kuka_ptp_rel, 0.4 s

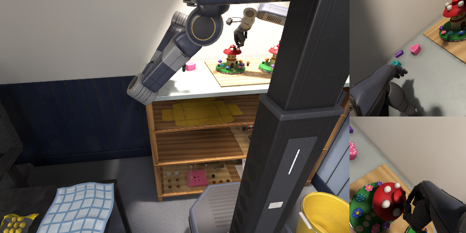R joints 28 76 -77 91 40 -88 51, 573 -118 997, 2 -17 -99, 100 4 2, 0, tips 16 38 105, 19 52 106, 6 43 74, -10 40 66, -21 39 59. L joints 71 46 -73 130 36 -98 32, 406 234 975, 0 0 -100, -100 0 0, 96, tips 15 12 123, 21 -106 124, 4 -106 125, -13 -107 122, -28 -104 102. Torso joints 584. Base. Camera -532 367 1303, 83 -8 -55, -11 -99 -3

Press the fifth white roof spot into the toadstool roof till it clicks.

R: PTP_REL {A1 -2.38, A2 1.72, A3 2.37, A4 -2.18, A5 0.72, A6 -1.57, A7 0.70}
R: GRIP(9.0)
R: SET_thumb({thumb_x -0.4, thumb_y -10.1, thumb_z 1.2})
R: SET_index({index_x -1.9, index_y 14.1, index_z 0.8})
R: SET_middle({middle_x 0.1, middle_y -0.1, middle_z 1.0})
R: SET_ring({ring_x 0.0, ring_y 0.0, ring_z -0.1})
R: SET_little({little_x -0.8, little_y 0.2, little_z -0.3})
L: PTP_REL {A1 0.53, A2 -0.21, A3 -0.18, A4 0.53, A5 -0.02, A6 -0.08, A7 -0.10}
